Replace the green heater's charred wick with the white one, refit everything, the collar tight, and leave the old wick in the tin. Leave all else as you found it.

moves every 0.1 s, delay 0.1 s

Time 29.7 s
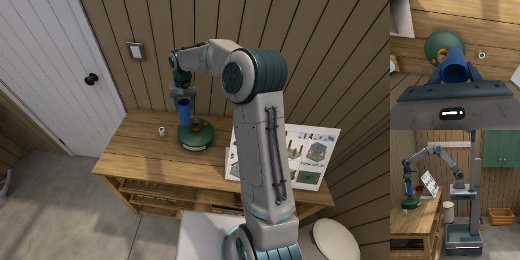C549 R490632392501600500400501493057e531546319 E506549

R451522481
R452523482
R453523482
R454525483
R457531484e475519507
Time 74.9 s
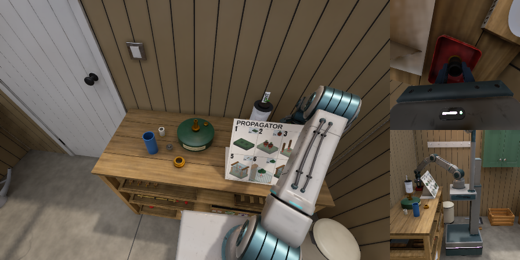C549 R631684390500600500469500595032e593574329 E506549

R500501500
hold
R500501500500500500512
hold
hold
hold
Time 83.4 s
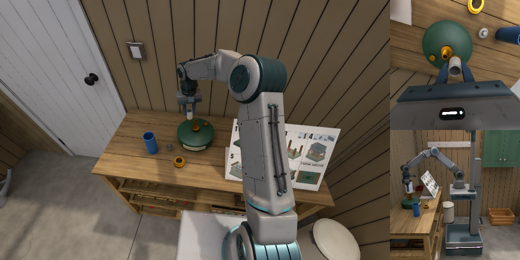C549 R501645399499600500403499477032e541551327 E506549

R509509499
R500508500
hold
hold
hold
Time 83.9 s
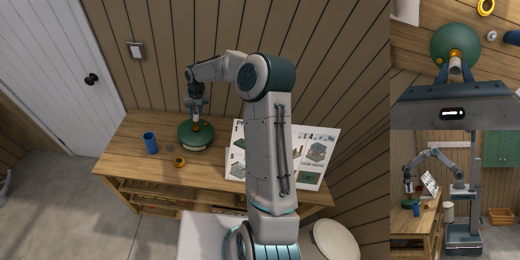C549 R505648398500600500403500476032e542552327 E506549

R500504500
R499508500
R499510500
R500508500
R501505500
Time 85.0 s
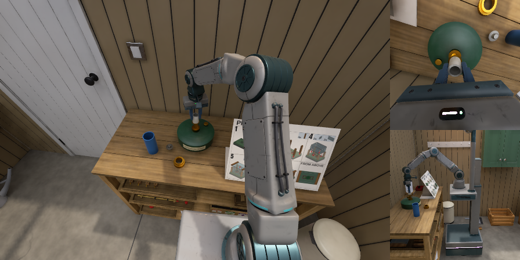C549 R505652398500600500403500477032e542553328 E506549

R500520500
R500525500
R500521500
R500516500
R500511500
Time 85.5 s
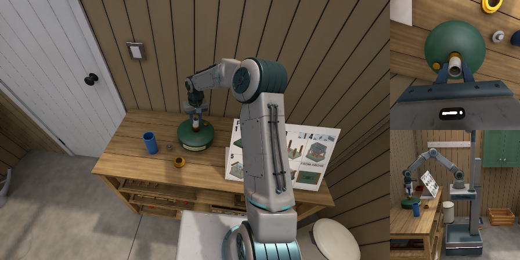C549 R505660398500600500403500476032e541556331 E506549

R500506500
hold
hold
R500502500500500500523
hold
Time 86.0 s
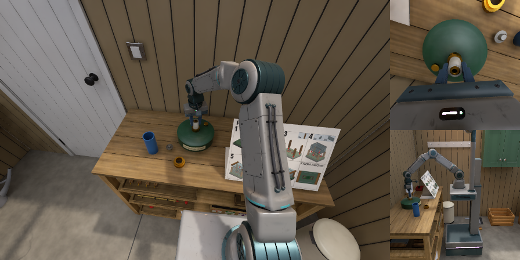C549 R505663398500600500403500476032e541558332 E506549

hold
hold
R500492499
R500480499
R497471493
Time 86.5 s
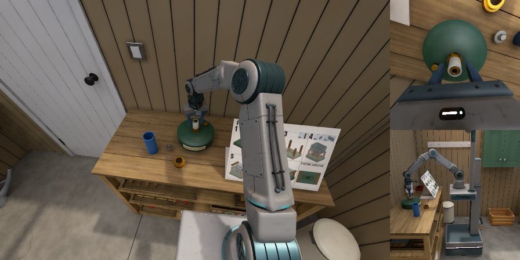C549 R505660398500600500403500476055e541556331 E506549

R491470480e502479481
R484482467500498500524
R480501458500496500500
R477517454499488500500
R478525454499475500500
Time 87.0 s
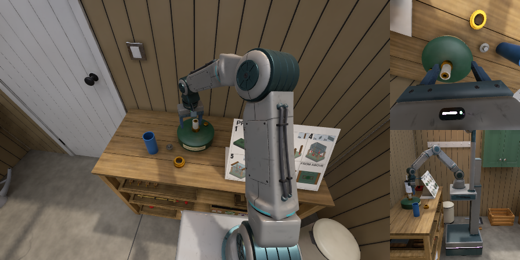C549 R498654384500600501404500472079e540548323 E506549

R478527455500462500500
R479529456500455500500
R480532459500453500500
R482537463499455500500
R486536471499464500500e492516516
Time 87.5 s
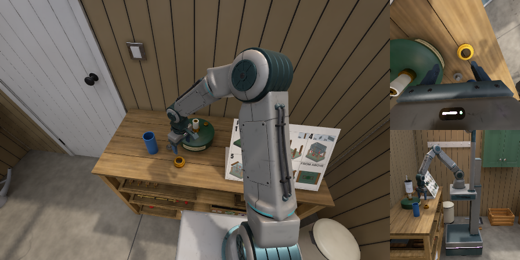C549 R487671360500600500451500413079e536549324 E506549

R491531482500477500500e492516515
R497521492500488500500
R500510498
hold
hold
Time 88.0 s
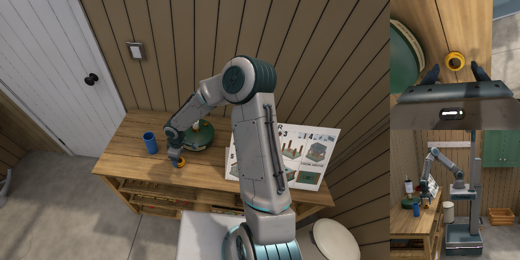C549 R484680355500600500472500404079e534554328 E506549

hold
R500500500
R500501500
R500508500
R499516501
R499520500
R500520500
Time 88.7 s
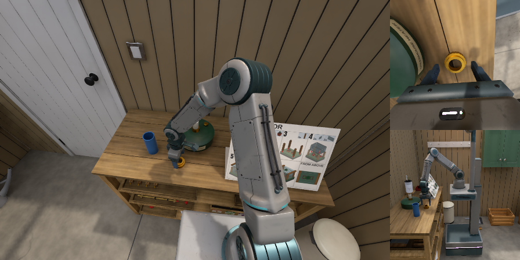C549 R484686355500600500472500404079e532557330 E506549

R500516500
R501512500
R500506500
hold
hold
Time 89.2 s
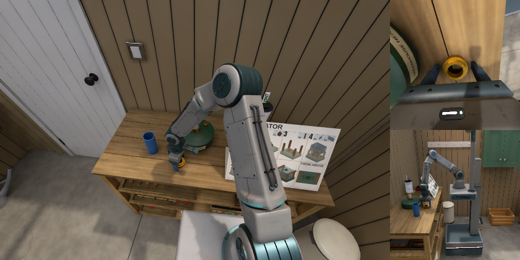C549 R484691355500600500472500404079e529560333 E506549

R500500500500500500460
R500500500500500500460
R500500500500500500460
R500500500500500500490
R500500499500500500490
R500500499500500500490
hold
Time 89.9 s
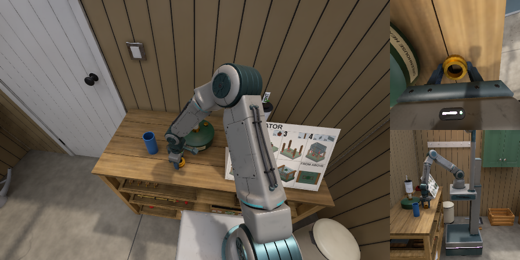C549 R484691355500600500472500404056e529560332 E506549

hold
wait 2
R501488501500498500500
R501474502500496500500
R503459505500488500500
R506453511500479500500
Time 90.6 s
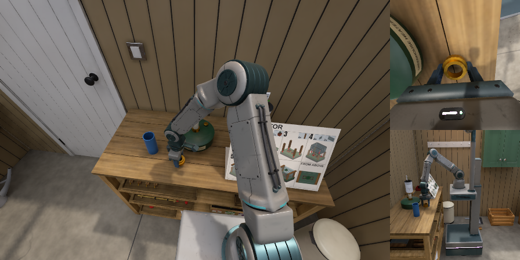C549 R484684356500600500476500403056e532557331 E506549

R510452520500471500500
R514457527500468500500
R517463534500465500500
R519469539500464499500
R521474542500463499500
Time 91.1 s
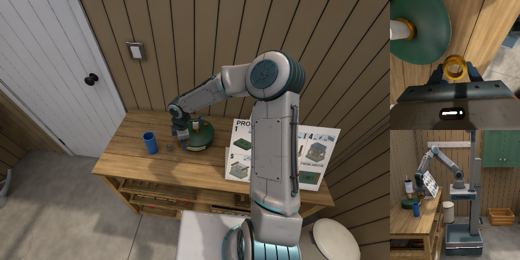C549 R492661371500600500536500407056e550552327 E506549

R521478543500464500500e527519513
R522480545500466500500
R522483545500469500500
R519490540500475500500
R516499532500482500500
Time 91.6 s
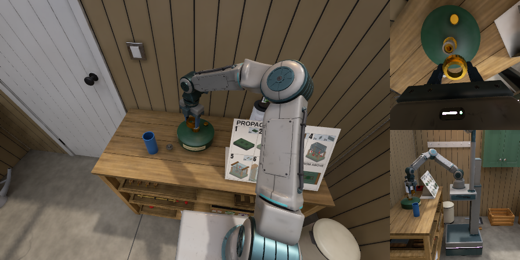C549 R502651391500600500578500437056e560560333 E506549

R510506520
R504509508501497500500
R499507500
hold
R500500500
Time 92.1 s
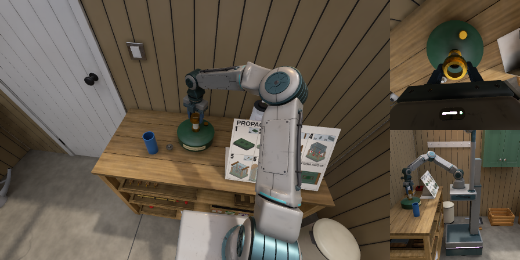C549 R505654398500600500585500447056e562566337 E506549

hold
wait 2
R500506500
R500513501
R500515501
R500512501
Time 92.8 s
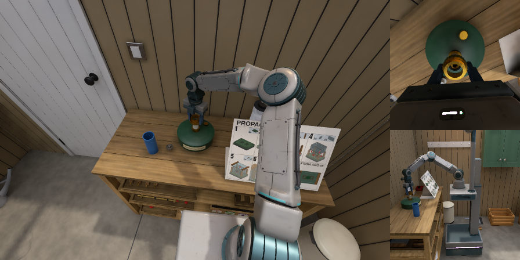C549 R505657398500600500585500447056e562567337 E506549

R500510499
R500509499
R500505500
hold
hold
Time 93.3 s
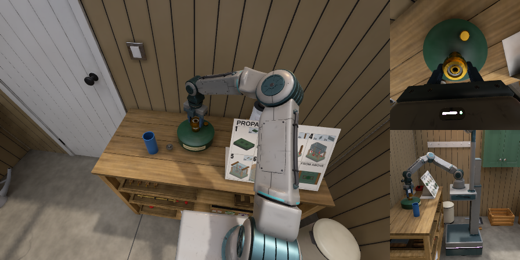C549 R505662398500600500585500447056e561569339 E506549

hold
R500508500
R500517500
R500520500
R501516500
R501511499
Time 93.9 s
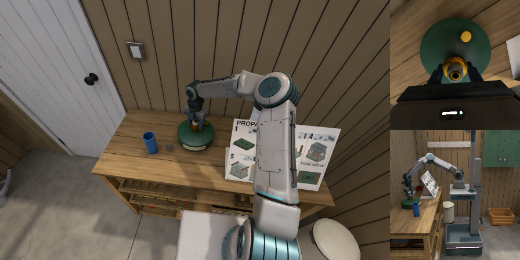C549 R505668398500600500585500447056e561572341 E506549

R500509499
R500505500
hold
hold
R500504500500523500500e496499501
R500504500500546500500e490494499
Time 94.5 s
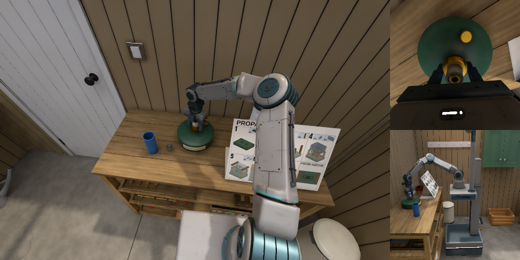C549 R505670398500600500585500447056e561573341 E506549

R500504500500559500500e486491497
R500504500500560500500
R500504500500560500500
R501504500500560500500
R501504499500560500500
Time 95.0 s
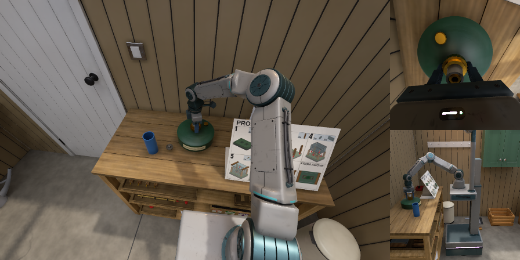C549 R505670398500600500498500400056e552567339 E506549

R501504499501560500500
R500503499501560500500
R500503498500560500500e483492495
R500503498500560500500
R500503498500560500500
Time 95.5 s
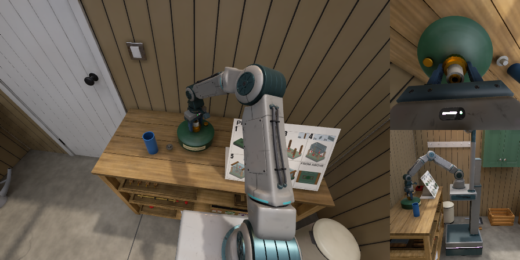C549 R505670399500600500418500443056e545563337 E506549

R500503498500560500500
R499503498500560500500
R499502498500560500500
R499502498500560500500e482497495
R498502498501560501500
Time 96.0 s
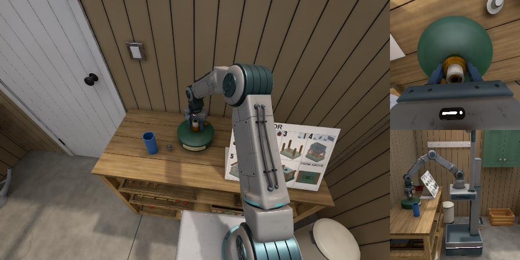C549 R505670399500600500409500543056e535560334 E506549

R498502498501560501500
R498502498501560501500
R497502499501560501500
R497501499501560501500
R497501499501560501500
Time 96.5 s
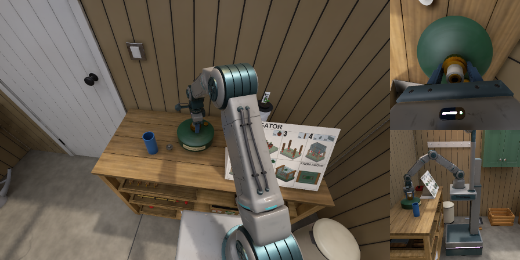C549 R506671398500600500502500600056e523559330 E506549

R497501500501560501500e482501495
R497501500501556500500
R497501501501537500500
R497501501501516500500
hold
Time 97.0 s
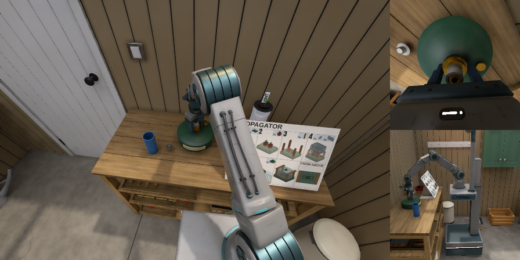C549 R506671398500600499575500566056e517560329 E506549

hold
R497501501501500500514
hold
hold
hold
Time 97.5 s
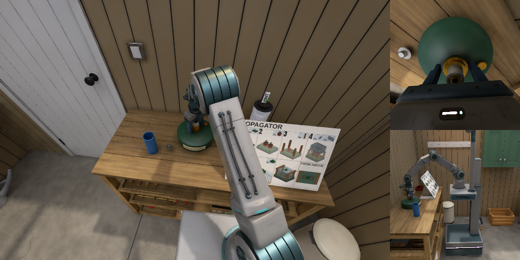C549 R505671398500600500577500564070e516560328 E506549

R501499500501496500500
R500500500500477500500
R500500500500455500500
R501500500500443500500
R501499500500441500500
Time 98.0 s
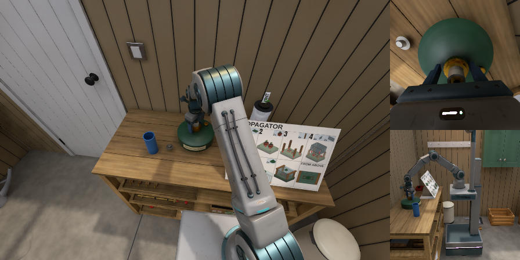C549 R505671398500600500554500584070e519559329 E506549

R500499500499441499500e522500506
R500500500499441499500
R501500500499441500500
R500500499500441500500
R500500500500441500500
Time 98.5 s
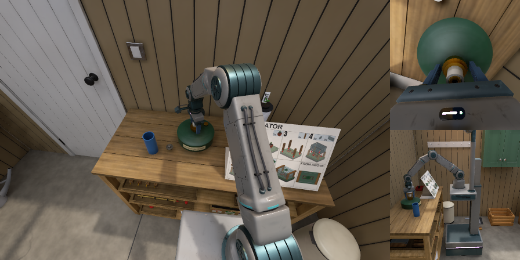C549 R505671398500600500445500583070e531559332 E506549

R500500500500441500500
R500499500499441500500
R500500499499441500500
R500500500500441499500e521506506
R500500500500441500500
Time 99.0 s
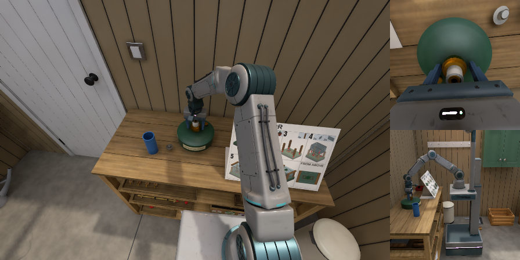C549 R505670398500600500400500494070e541561335 E506549

R501499500500441500500
R500500499499441500500
R500500500500441499500
R500500500500441499500
R500500499500441500500
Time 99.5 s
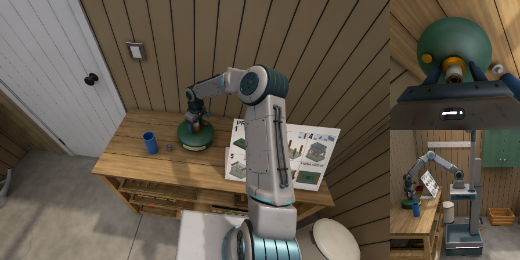C549 R505670398500600500446500416070e549564337 E506549

R500500500499441500500e519513506
R500500500499441500500
R500500500500445500460
R500500500500464500460
R501500500500485500460
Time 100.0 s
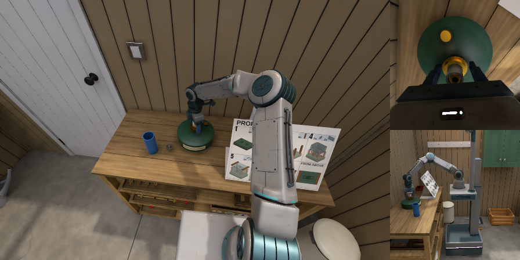C549 R505670398500600500551500414057e558570340 E506549

R500500500500498500490
R500500500500504500490
R500500500500524500490
R500500500500545500500
R500500500500557500500e486490496
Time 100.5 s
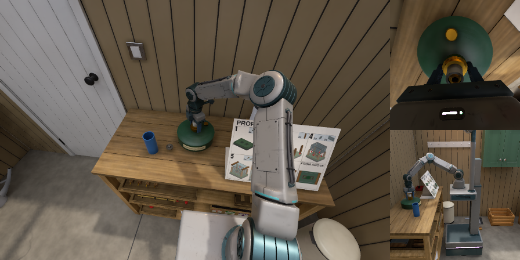C549 R505670398500600500537500407058e555569340 E506549

R501500500500559500500
R501499499501559500500
R501499499501559500500
R501499498500559500500
R501499498500559500500
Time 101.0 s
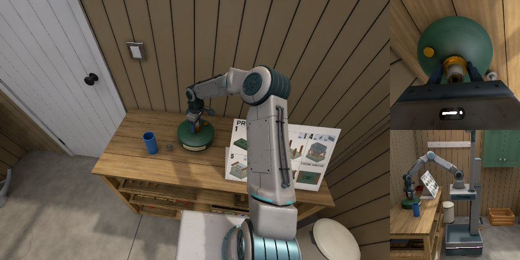C549 R505670398499600500439500421058e547564337 E506549

R500499498500560500500e483492494
R500499498500560500500
R500498498500559500500
R499498497500559500500
R499498497500559500500
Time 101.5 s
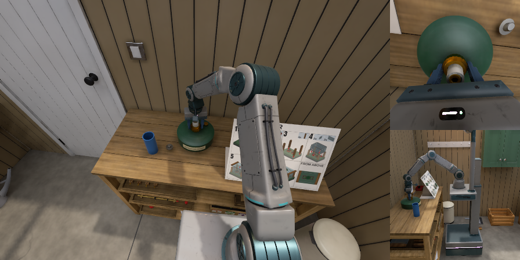C549 R505670398500600500401500513058e537560334 E506549

R499498498500559501500
R498498498500559501500
R498498498500559501500e483497494
R497498498501559501500
R497497499501559501500
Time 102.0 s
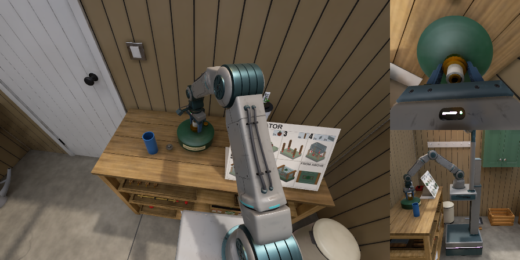C549 R506670398501600500453501588058e529559332 E506549

R497497499501559501500
R496497499501559501500
R497497500501559501500
R497497500501556500500e484500494
R497497501501536500500
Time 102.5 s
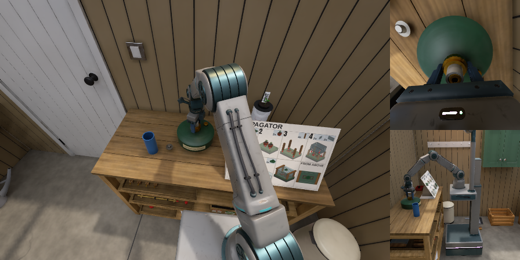C549 R506671398500600499552501585058e519559329 E506549

R497497501501515500500
hold
hold
R497497501501499500512
hold
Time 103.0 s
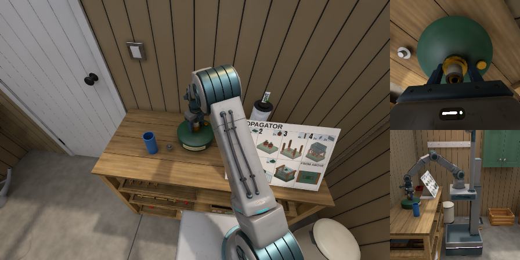C549 R506671398500600499577500563058e517559329 E506549

R498497500501499500500
hold
R501500500500496500500
R500501500500477500500
R500501500500455500500
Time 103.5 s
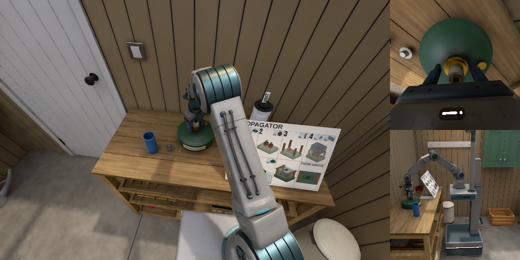C549 R505670398500600500576500565070e517559328 E506549

R501500500500443500500
R501500500500441500500
R500500500500441499500
R500500500500441499500
R500500500499441500500
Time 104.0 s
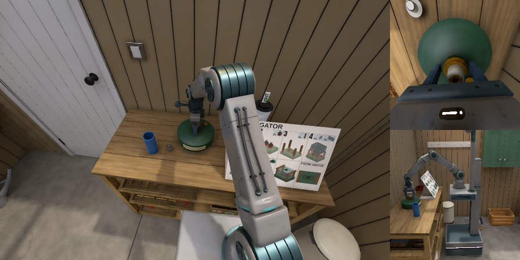C549 R505670398500600501484499599070e527558331 E506549

R501501499499441500500e523503508
R500501500500441500500
R500500500500441500500
R500500500500441499500
R500500500500441499500
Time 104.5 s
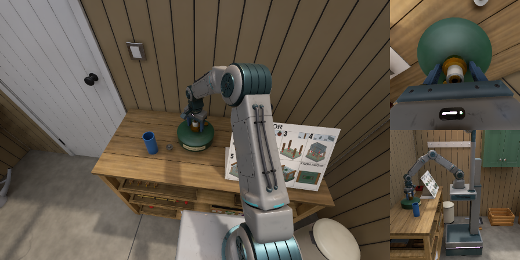C549 R505670398500600500411500545070e536560333 E506549

R500500499499441500500
R500500500499441500500
R501501500500441500500e521509507
R500501500500441499500
R500501499500441499500
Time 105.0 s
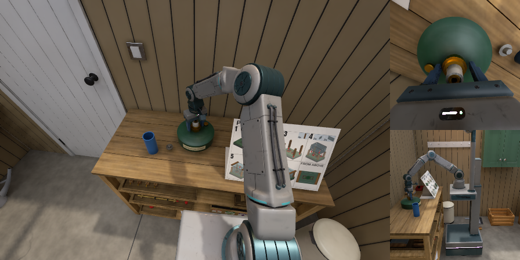C549 R505670398500600500416500445070e545563336 E506549

R500500500499441500500
R500500499499441500500
R501500500500441500500
R500500500500440500500e518513506
R500500500500444500500
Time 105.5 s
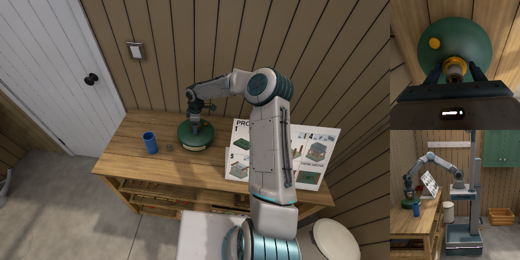C549 R505670398500600500516500401070e556569340 E506549

R500501500500464500500
hold
hold
R500500501500500500460
R501500500500500500460
